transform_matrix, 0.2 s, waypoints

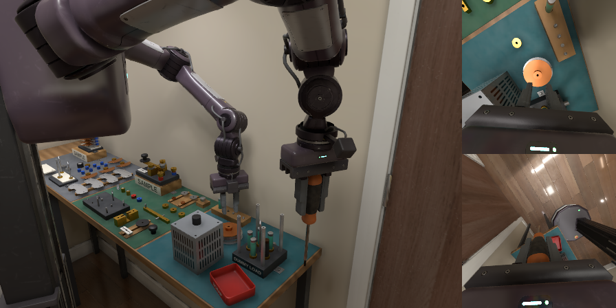R 431 -249 334, 0 0 -100, -100 -1 0, 29. L 411 162 107, 1 0 -100, 100 -5 1, 27. Base. Camera 116 -721 647, 30 88 -36, 94 -33 -1
right matrix: 0.013 -1.000 -0.001 0.431 -1.000 -0.013 0.004 -0.249 -0.004 0.001 -1.000 0.334; gripper: 0.029
left matrix: 0.054 0.999 0.009 0.411 0.999 -0.054 -0.004 0.162 -0.004 0.009 -1.000 0.107; gripper: 0.027
base: 0.000 0.000 0.000

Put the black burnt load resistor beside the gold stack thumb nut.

right matrix: 0.013 -1.000 -0.001 0.431 -1.000 -0.013 0.003 -0.249 -0.003 0.001 -1.000 0.334; gripper: 0.000
left matrix: 0.014 1.000 0.002 0.419 1.000 -0.014 -0.001 0.135 -0.001 0.002 -1.000 0.149
